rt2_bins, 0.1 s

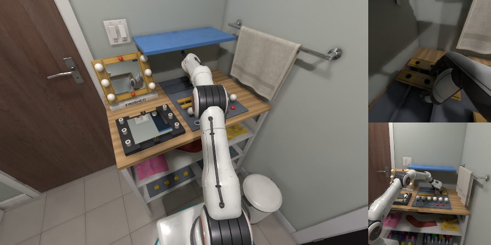R 911 -289 37, 52 4 -85, 11 -99 2, 42, tips 22 22 177, 22 110 178, 9 62 105, -14 57 94, -30 56 85. Base. Head -20 45. Camera 19 128 584, 67 -24 -71, -34 -94 0

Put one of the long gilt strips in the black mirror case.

0 129 128 127 128 128 128 176 128 128 128 128 128 128 128 128 128 128 128 128 128 128 128 128 128 128 128 128
